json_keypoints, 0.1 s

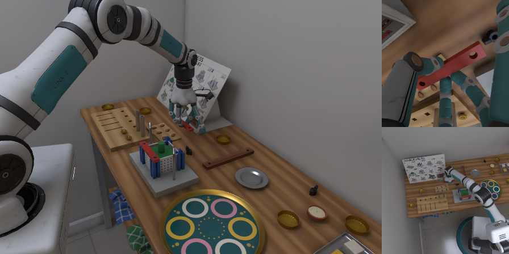R 527 475 906, 0 0 -100, -96 -29 0, 17, tips 0 -18 147, 94 -30 143, 9 13 146, -9 13 147, -94 -31 144. Base. Camera 290 -444 1416, 25 84 -49, 96 -26 3
{"arm": {"points": [527.8, 475.1, 1025.9, 545.0, 480.7, 905.9, 509.7, 470.1, 906.0], "thumb": [0.0, -17.7, 146.7], "index": [94.2, -30.5, 143.4], "middle": [9.0, 13.1, 146.2], "ring": [-8.9, 12.8, 146.9], "little": [-94.2, -30.5, 143.7]}, "base": [0.0, 0.0, 0.000]}

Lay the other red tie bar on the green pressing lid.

{"arm": {"points": [527.6, 475.5, 1026.0, 537.9, 478.8, 905.9, 516.9, 472.5, 906.0], "thumb": [0.0, -3.7, 138.9], "index": [94.0, -30.5, 143.5], "middle": [5.8, 3.3, 141.2], "ring": [-5.7, -0.1, 139.9], "little": [-99.0, -32.2, 140.0]}, "base": [7.6, -12.9, 0.001]}
